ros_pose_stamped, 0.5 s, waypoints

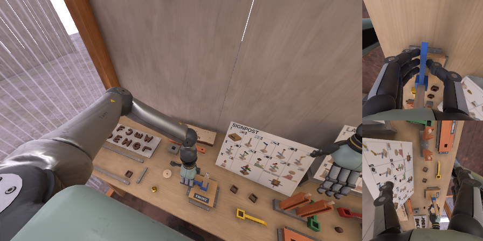R 504 -357 356, -6 0 -100, -100 -5 6, 126, tips 0 -75 145, 23 74 147, 0 74 147, -23 74 147. L 398 88 91, -9 -10 -99, 100 -2 -9, 11, tips 0 16 145, 23 -13 147, 0 -12 147, -23 -12 147. Base. Camera 130 29 834, 64 26 -73, 37 -93 0
right_pose: {position: {x: 0.5037, y: -0.3571, z: 0.3563}, orientation: {x: 0.723, y: -0.691, z: -0.021, w: 0.020}}
right_gripper: {position: 0.1261}
right_thumb: {thumb_x: 0.0000, thumb_y: -0.0753, thumb_z: 0.1451}
right_index: {index_x: 0.0230, index_y: 0.0737, index_z: 0.1467}
right_middle: {middle_x: 0.0000, middle_y: 0.0737, middle_z: 0.1467}
right_ring: {ring_x: -0.0230, ring_y: 0.0736, ring_z: 0.1467}
left_pose: {position: {x: 0.3975, y: 0.0883, z: 0.0915}, orientation: {x: 0.709, y: 0.701, z: -0.069, w: 0.005}}
left_gripper: {position: 0.0108}
left_thumb: {thumb_x: 0.0000, thumb_y: 0.0161, thumb_z: 0.1446}
left_index: {index_x: 0.0230, index_y: -0.0127, index_z: 0.1471}
left_middle: {middle_x: 0.0000, middle_y: -0.0123, middle_z: 0.1470}
left_ring: {ring_x: -0.0230, ring_y: -0.0121, ring_z: 0.1466}
base: {forward: 0.0000, left: 0.0000, turn_left: 0.000}

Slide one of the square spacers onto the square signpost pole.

right_pose: {position: {x: 0.5037, y: -0.3572, z: 0.3564}, orientation: {x: 0.723, y: -0.691, z: -0.021, w: 0.019}}
right_index: {index_x: 0.0230, index_y: 0.0736, index_z: 0.1468}
right_middle: {middle_x: 0.0000, middle_y: 0.0736, middle_z: 0.1468}
left_pose: {position: {x: 0.3977, y: 0.0878, z: 0.0922}, orientation: {x: 0.709, y: 0.702, z: -0.069, w: 0.005}}
left_gripper: {position: 0.0268}
left_thumb: {thumb_x: 0.0000, thumb_y: 0.0231, thumb_z: 0.1448}
left_index: {index_x: 0.0230, index_y: -0.0217, index_z: 0.1471}
left_middle: {middle_x: 0.0000, middle_y: -0.0214, middle_z: 0.1470}
left_ring: {ring_x: -0.0230, ring_y: -0.0211, ring_z: 0.1466}
base: {forward: 0.0000, left: -0.0002, turn_left: -0.001}
